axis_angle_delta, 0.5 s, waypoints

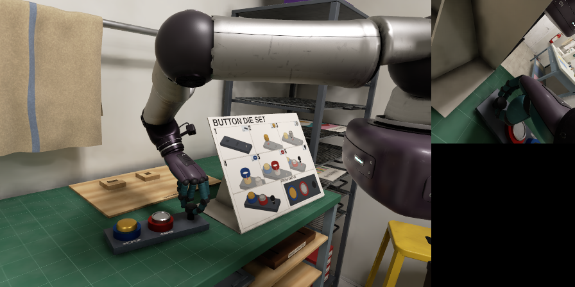R 457 -146 53, 0 0 -100, -92 39 0, 27, tips 14 26 124, 24 68 125, 7 68 125, -10 43 56, -22 42 51. Base. Camera 267 502 369, 21 -95 -22, -97 -23 7

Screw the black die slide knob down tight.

position: -0.1 0.2 0.0; rotation: 0.00 0.01 1.00 47.7; gripper: 3.7; thumb: 0.1 -0.5 0.0; index: 0.0 0.4 0.0; middle: 0.0 0.5 0.0; ring: 0.0 -0.2 0.7; little: 0.0 -0.2 0.5
